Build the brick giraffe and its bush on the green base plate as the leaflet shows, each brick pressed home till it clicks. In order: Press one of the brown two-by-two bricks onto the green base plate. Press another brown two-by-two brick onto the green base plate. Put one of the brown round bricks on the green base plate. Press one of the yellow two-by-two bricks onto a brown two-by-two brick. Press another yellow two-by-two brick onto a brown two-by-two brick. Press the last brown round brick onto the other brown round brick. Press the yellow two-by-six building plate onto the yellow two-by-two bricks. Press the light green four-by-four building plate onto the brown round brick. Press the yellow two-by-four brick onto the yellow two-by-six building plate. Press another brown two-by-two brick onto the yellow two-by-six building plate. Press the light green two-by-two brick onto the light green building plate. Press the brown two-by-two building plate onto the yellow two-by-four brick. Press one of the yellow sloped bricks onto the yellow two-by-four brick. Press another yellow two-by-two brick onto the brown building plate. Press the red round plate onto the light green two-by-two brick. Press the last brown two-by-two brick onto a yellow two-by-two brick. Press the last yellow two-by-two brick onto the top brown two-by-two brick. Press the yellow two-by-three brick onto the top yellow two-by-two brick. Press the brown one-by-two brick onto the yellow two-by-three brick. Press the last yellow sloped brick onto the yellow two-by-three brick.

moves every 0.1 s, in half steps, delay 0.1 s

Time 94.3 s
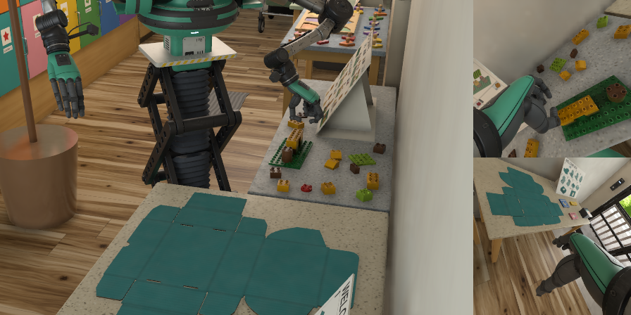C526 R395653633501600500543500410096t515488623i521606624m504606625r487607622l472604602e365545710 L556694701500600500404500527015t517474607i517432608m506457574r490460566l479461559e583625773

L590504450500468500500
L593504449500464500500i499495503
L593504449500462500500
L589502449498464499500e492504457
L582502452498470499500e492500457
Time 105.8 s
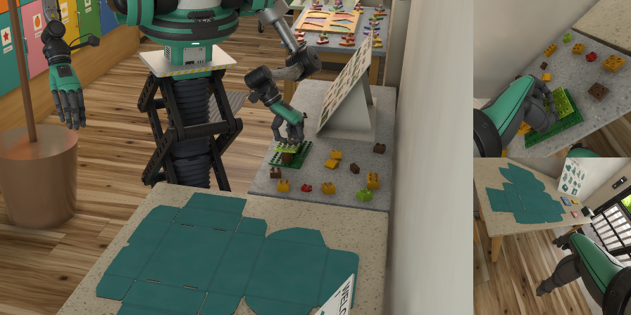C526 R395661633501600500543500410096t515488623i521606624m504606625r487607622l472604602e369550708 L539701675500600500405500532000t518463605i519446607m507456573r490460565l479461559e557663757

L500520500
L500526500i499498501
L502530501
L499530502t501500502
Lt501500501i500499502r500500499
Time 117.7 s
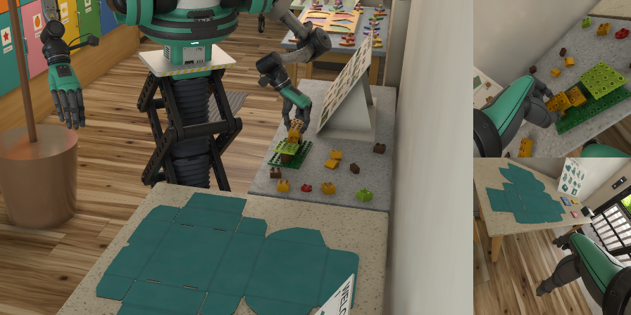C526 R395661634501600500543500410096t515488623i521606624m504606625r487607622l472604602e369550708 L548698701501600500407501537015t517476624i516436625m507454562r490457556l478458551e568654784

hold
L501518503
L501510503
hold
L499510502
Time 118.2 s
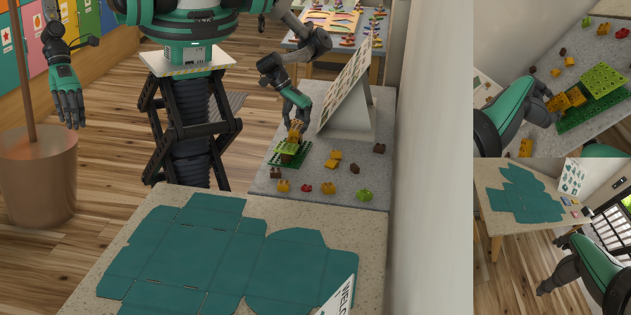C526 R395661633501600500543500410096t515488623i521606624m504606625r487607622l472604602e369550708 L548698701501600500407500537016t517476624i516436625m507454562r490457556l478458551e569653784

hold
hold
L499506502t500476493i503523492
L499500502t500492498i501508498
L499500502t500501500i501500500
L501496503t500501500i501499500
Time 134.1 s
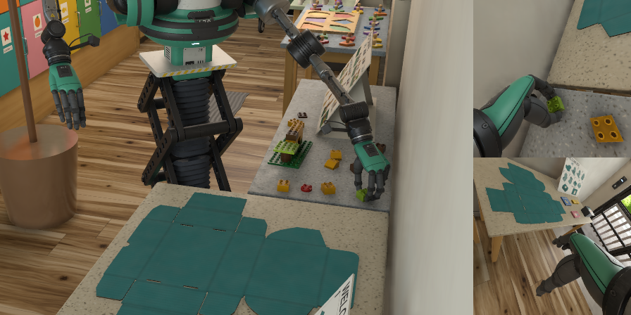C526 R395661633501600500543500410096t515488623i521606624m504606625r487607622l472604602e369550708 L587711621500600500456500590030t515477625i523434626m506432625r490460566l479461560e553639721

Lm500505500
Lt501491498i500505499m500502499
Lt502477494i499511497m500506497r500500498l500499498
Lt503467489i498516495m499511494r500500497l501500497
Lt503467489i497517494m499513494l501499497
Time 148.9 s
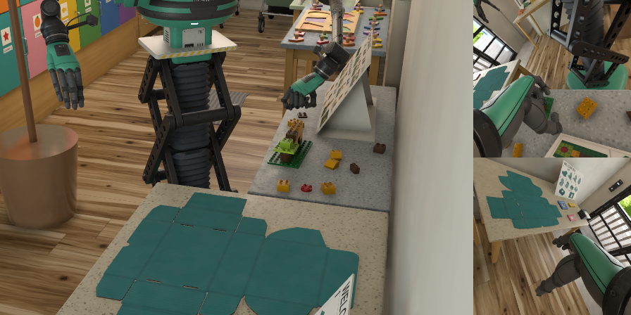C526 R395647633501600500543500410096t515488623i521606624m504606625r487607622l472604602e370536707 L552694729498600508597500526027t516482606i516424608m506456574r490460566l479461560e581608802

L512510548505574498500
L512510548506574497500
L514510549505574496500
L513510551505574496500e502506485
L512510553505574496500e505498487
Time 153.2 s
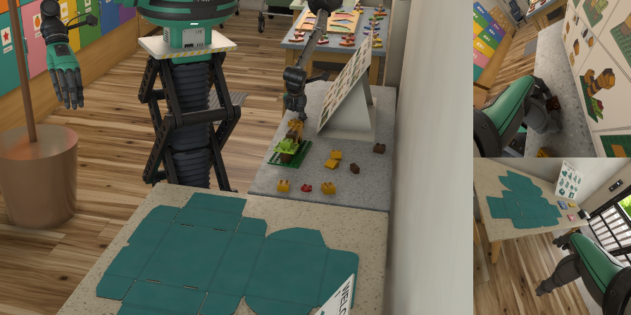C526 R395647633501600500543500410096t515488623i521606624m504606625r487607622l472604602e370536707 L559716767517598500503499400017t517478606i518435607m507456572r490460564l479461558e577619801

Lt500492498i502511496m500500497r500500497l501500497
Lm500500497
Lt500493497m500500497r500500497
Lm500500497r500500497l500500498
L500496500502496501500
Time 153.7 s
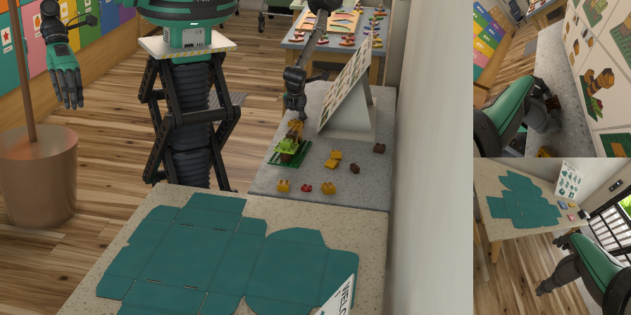C526 R395647633501600500543500410096t515488623i521606624m504606625r487607622l472604602e370536707 L559716767517598500503499400016t517476607i518435608m507456568r491460561l480461555e577619801

L496472495502486501500m500500497r499499497l500499498
L488454481500472500500t499494497i501510496m500500497
L473456462500450500500t499496497i501509496l500499499
L462468449500432500500t499495497i501510495m500499498r500499499l500499499
L463478447500426500500t499494496i502512494
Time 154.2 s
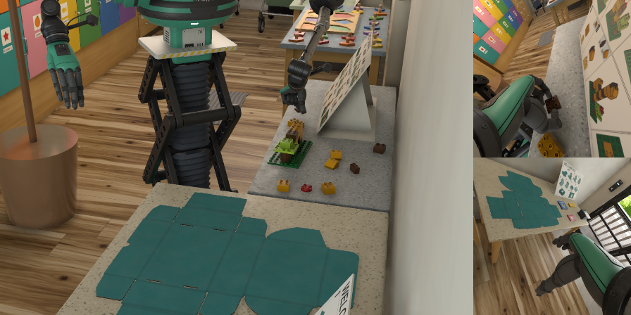C526 R395647633501600500543500410096t515488623i521606624m504606625r487607622l472604602e370536707 L555708762517598505530499405016t517476607i517434609m507456564r490460557l479460552e578618800

L467484449499426502500r500498499l500499499
L469486453499426502500
L472488456499424502500
L473490459499424502500
L474490460499426502500
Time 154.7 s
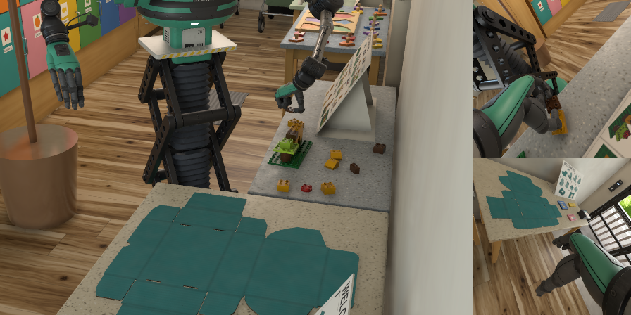C526 R395647633501600500543500410096t515488623i521606624m504606625r487607622l472604602e370536707 L546704750510598514584499446016t517476607i517434608m507455563r490458556l478458551e577621798

L473492462499426502500
L475492463499424502500
L477492464499424502500
L478492462500426500500
L480492463500426500500
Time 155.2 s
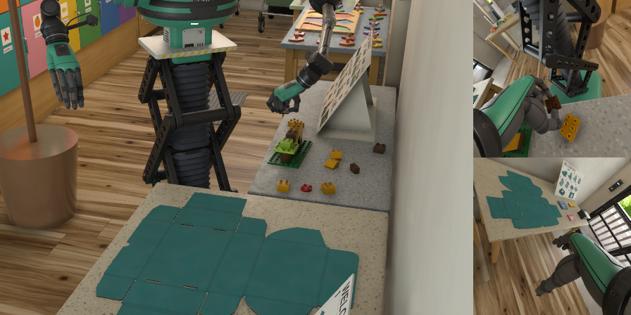C526 R395647633501600500543500410096t515488623i521606624m504606625r487607622l472604602e370536707 L539701740498598517599500512016t517476607i517434608m507455563r490458556l478458551e578616802

L479490465497424501500
L480492466497424501500
L480492466500426500500
L484494468500430500500
L483492470498434499500
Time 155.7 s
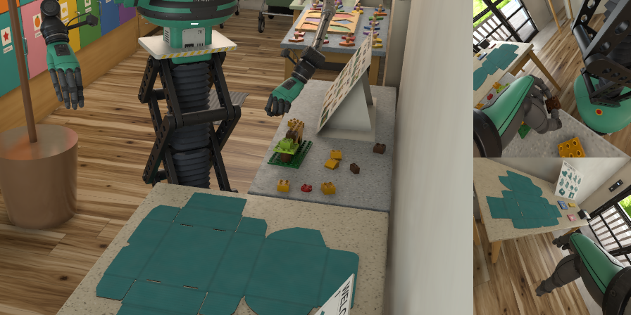C526 R395647633501600500543500410096t515488623i521606624m504606625r487607622l472604602e370536707 L534699730488598513570499572016t517476607i517434608m507455563r490458556l478458551e580607805

L483492470498438499500e496498511
L483492470497442501500e486520517
L485492469497442501500e469546535
L487490463497434501500
L493488459500426500500
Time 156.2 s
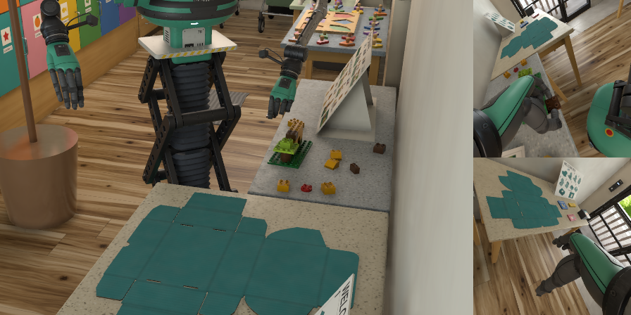C526 R395647633501600500543500410096t515488623i521606624m504606625r487607622l472604602e370536707 L529697721483598504521500598016t517476607i517434608m507455563r490458556l478458551e577609809

L501486457501424498500
L507486456499424497500
L515488458499424497500
L524488458500426500500
L535486462500426500500
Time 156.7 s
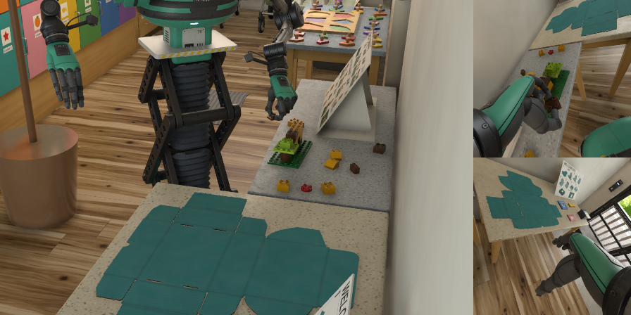C526 R395647633501600500543500410096t515488623i521606624m504606625r487607622l472604602e370536707 L531694710484598492453499588016t517476607i517434608m507455563r490458556l478458551e548639819

L545486466501426498500
L553486468501426498500e419560431
L552490470503432499500e439548424
L545496473502448501500e458536432
L530500480501466498500e474522453
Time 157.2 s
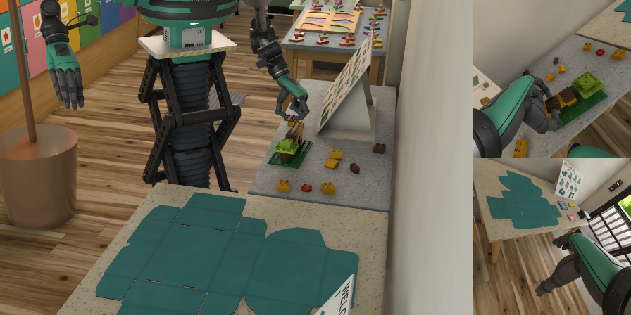C526 R395647633501600500543500410096t515488623i521606624m504606625r487607622l472604602e370536707 L543691700491598484409499542016t517476607i517434609m507455563r490458556l478458551e525656805

L514502492501484498500t498495496i502510495r500499499
Lt498496497i502509496
Lt497499497i501507497
Lt498499498i501507497
L500506500496502500500r500500501
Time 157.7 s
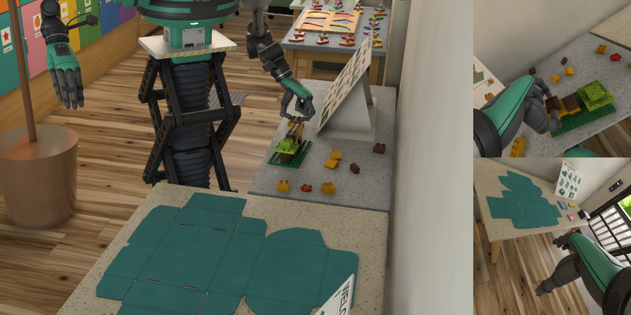C526 R395647633501600500543500410096t515488623i521606624m504606625r487607622l472604602e370536707 L546691699493598483405499532017t516476607i517434609m507455563r490457556l478458551e521659799

L500518500488504505500m500500501
L499524502484506507500
L499522502490504506500
L501516503i501507497
L500514500m500500499
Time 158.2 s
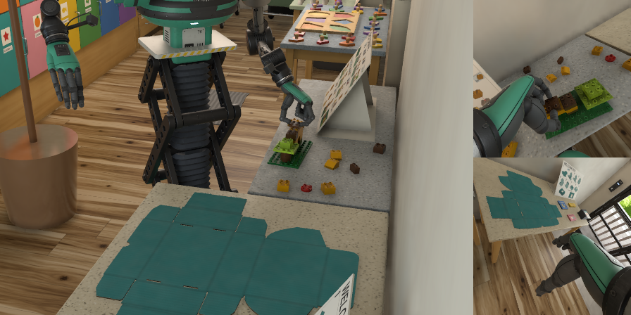C526 R395647633501600500543500410096t515488623i521606624m504606625r487607622l472604602e370536707 L546696698489596476406498535017t515477607i517435608m507455564r490457556l478458551e521657804

L500510500r499500499
hold
L500504500t500497499i501508497
Lt500496498i502509496
Lt500495498i502510496
L500502500t500493497i502511495
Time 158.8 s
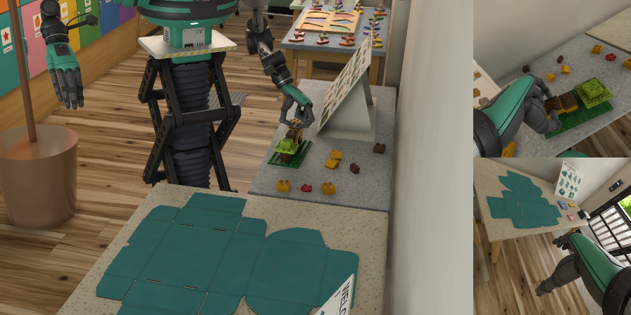C526 R395647633501600500543500410096t515488623i521606624m504606625r487607622l472604602e370536707 L546697699489596475406498535017t516477607i517435608m507455563r489457556l478458551e521657805

L500496500
L499494497500496500500
L498494495501488498500t500495497i502510496
L498498496501486498500t499498498i501507497
L498504499t499499498
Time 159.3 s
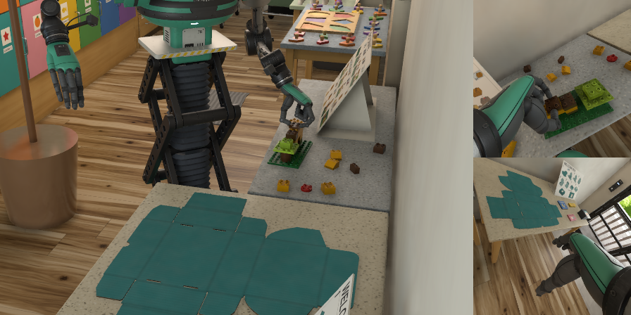C526 R395647633501600500543500410096t515488623i521606624m504606625r487607622l472604602e370536707 L546696698490596475405499531016t516476607i518434609m507455563r489457556l478458551e520657803

L500508500
L500508500m500500501
Lt500498498
Lt500497499i501508497
L500504500t500496498i501509496
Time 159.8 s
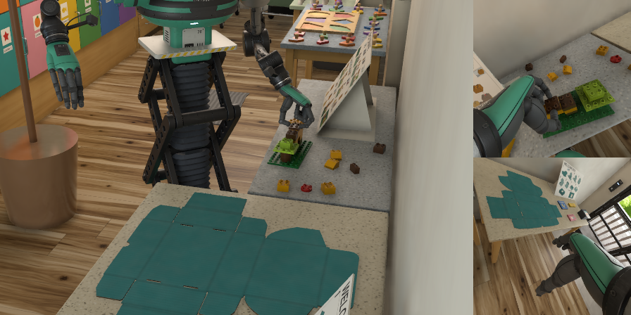C526 R395647633501600500543500410096t515488623i521606624m504606625r487607622l472604602e370536707 L546697698492596475404499528017t516477606i517435608m507455563r489457556l478458551e518658802

Lt500495498i502510496m500500499
Lt500494497i502511495
Lt500497499i501506498
L500500500t500500499i500501500m500500501
Lt500501500i500499500m500500501
L502498501t500503500i500498500
L500490500t499503500i499498499
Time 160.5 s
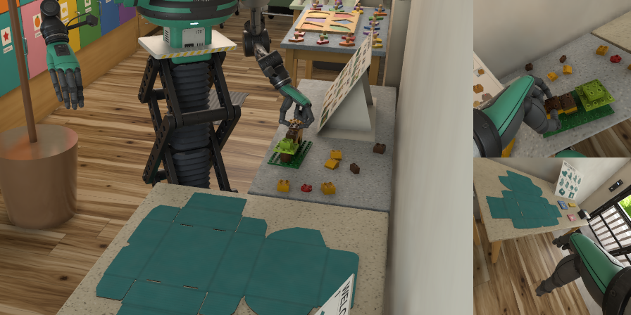C526 R395647633501600500543500410096t515488623i521606624m504606625r487607622l472604602e370536707 L546697698491597475404499528017t516477607i517434609m507455563r489457556l478458551e518658802

L500478500t499504500i499497500
L500478500505502498500t500503500i499494500m500501505r500502504l500501504
L500490500520504493500t501501500i500495500m500500506r500501504l500501503
L498500499529508489500t501499500i500496499m500500506r500502507l501502506
L498502496533508486500i500499499m500500506r500500504l500500503
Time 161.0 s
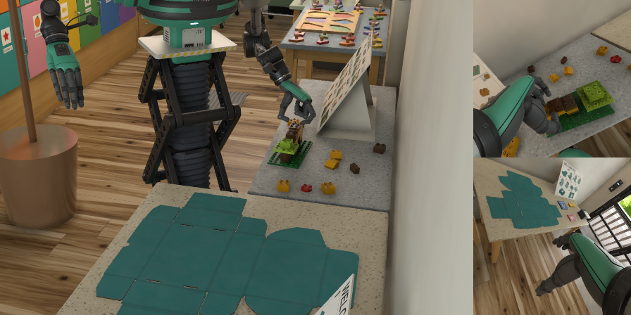C526 R395647633501600500543500410096t515488623i521606624m504606625r487607622l472604602e370536707 L546694698493598481404499529024t516481607i517428609m507456567r490459559l478459553e519659799

L498500499527506490500r500500503l500500503
L500498500515504494500m500501503r500500502l500500502
Lr500500502
L500500500m500500501
Lr500500502l501500501
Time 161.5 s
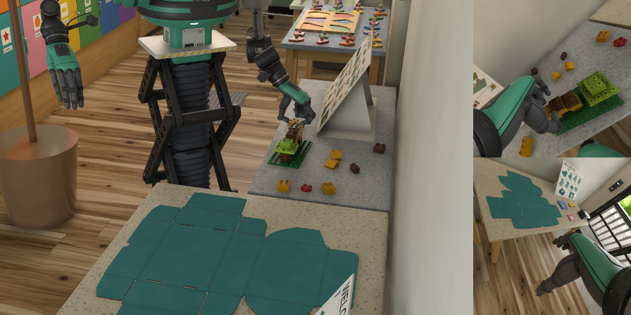C526 R395647633501600500543500410096t515488623i521606624m504606625r487607622l472604602e370536707 L546694699500600500406500534024t516480607i517427608m507457574r490459564l478460558e521661792

Lt501494500i501505500r500501502l501501501
L500500500t501489500i501510500
Lt501488499i501512500e508500502
Li501512500
Lt500496500i500505500
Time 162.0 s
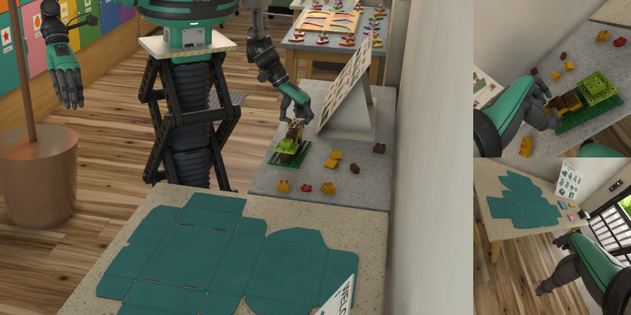C526 R395647633501600500543500410096t515488623i521606624m504606625r487607622l472604602e370536707 L546694699500600500406500534010t517471607i517435608m507456574r490460566l479461559e521661792

Lt500497500i500504500
Li500501500
Lt500502499i501506498m500500499r500500499
Lt500503500i500501500m499500500
Lt500499500i500501500
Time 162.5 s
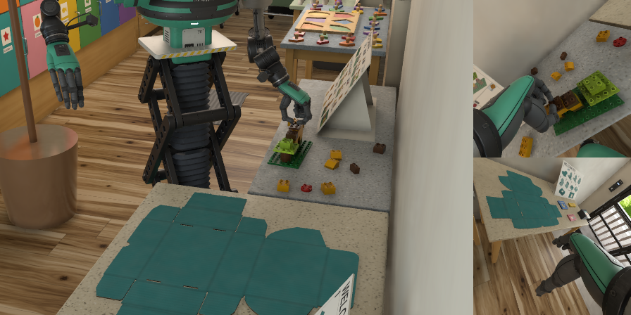C526 R395647633501600500543500410096t515488623i521606624m504606625r487607622l472604602e370536707 L546694699500600499406500534001t517466606i518443608m507456574r490460566l479461559e522661792

Lt501493498i501504498m500500499r500500498l500499499
Lt500499500i500499500m500500501r500500501l500499500
Lt500501500i500499500r500500501
Lt500500501m500500501
L500504500i499499501
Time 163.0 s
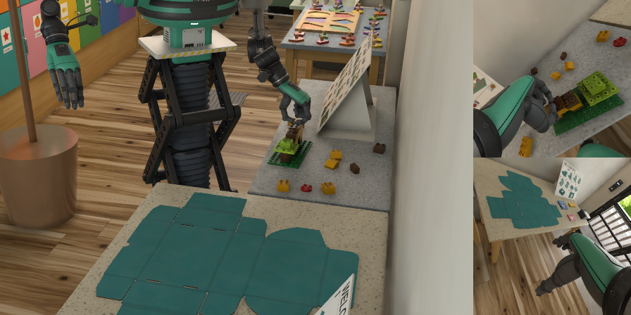C526 R395647633501600500543500410096t515488623i521606624m504606625r487607622l472604602e370536707 L546694699500600499406500534000t518465606i519444607m506456574r490460566l478461559e522661792

L500510500
L500516500
L500522500
L499526502i500499501
L499528502
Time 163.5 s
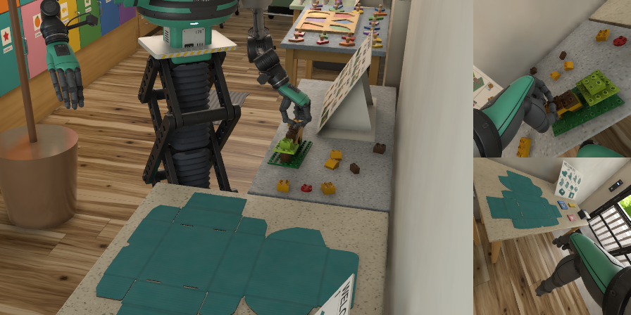C526 R395647633501600500543500410096t515488623i521606624m504606625r487607622l472604602e370536707 L546696698501600499406501534000t518463605i519444607m506456574r490460566l478460559e522661792

L499528502i500499501
L499528502t500499501i500502501m500500498r500500498l501500499
L499524502t500496500i500504500m500500497r500500497l501500497
L499514502t501494499i501506499m500500497
L496502502m500500497r500500497
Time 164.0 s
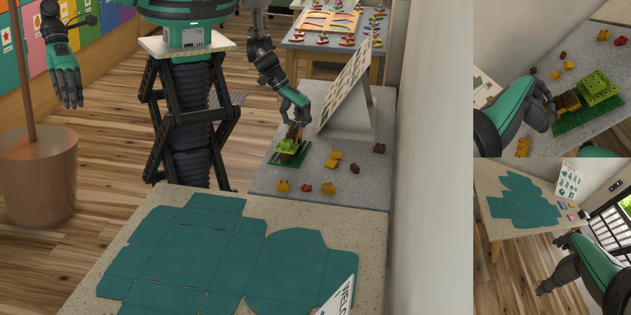C526 R395647634501600500543500410096t515488623i521606624m504606625r487607622l472604602e370536707 L546696698501600498406502534000t518461603i519445604m506456573r490460565l479460558e522661793

L496484502t501498500i500502502m500500497r500500497l501500498
L497468501t500504503i499495504m500500502r500500502l500500502
L499452502i499495503m500501504r500499503
L499456502i499496502
L500476500m500500502r500500502l500500502
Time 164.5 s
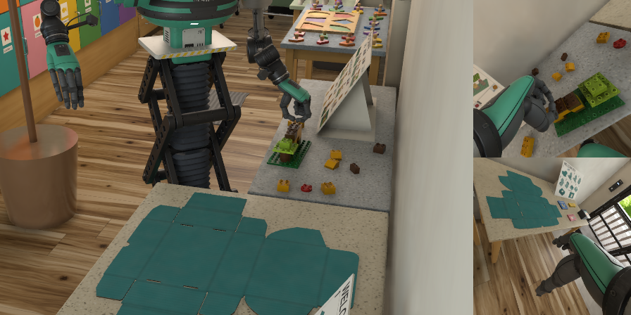C526 R395647633501600500543500410096t515488623i521606624m504606625r487607622l472604602e370536707 L546691699500600499406500534000t518461606i519444607m506457572r490460564l479461558e521661791

hold
hold
Li500499501
Lt500507507i499492509m499499508
Lt499521516i498476517m498492527
Lt499536518i503460516m498467546
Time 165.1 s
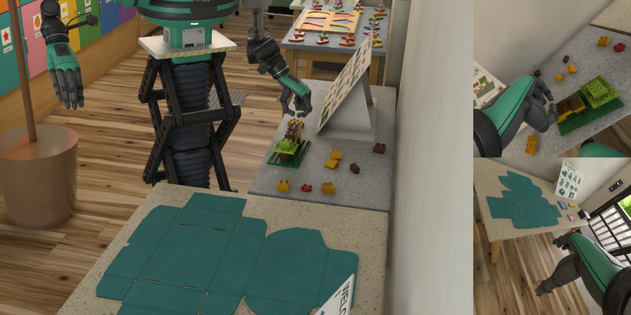C526 R395647633501600500543500410096t515488623i521606624m504606625r487607622l472604602e370536707 L546688699500600500406500534000t518464608i518441611m506457576r490460566l479461560e521661791

Lt500540510i504464507m499448541
Lt499526502i505479500m499447523
Lt498515498i504490498m503469505
Lm502484500
hold
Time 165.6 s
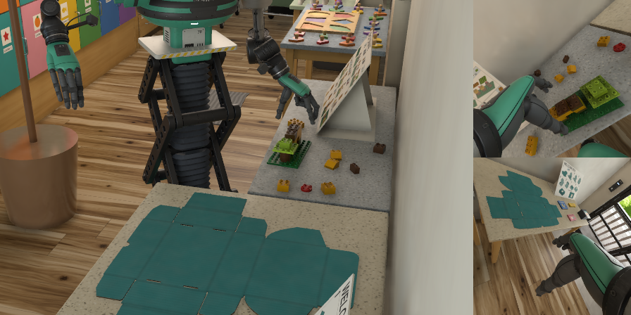C526 R395647633501600500543500410096t515488623i521606624m504606625r487607622l472604602e370536707 L546688699500600500406500534095t517508624i522397625m504400626r490460566l479461560e521661791

hold
L512486495500516500500t500496501i500504501m500506500
L525474489500534500500t500490501i500510500m500512500
L534478485500552500500t500485501i500510500m500512500
L538490482500564500500t499487500i500507499m500512500
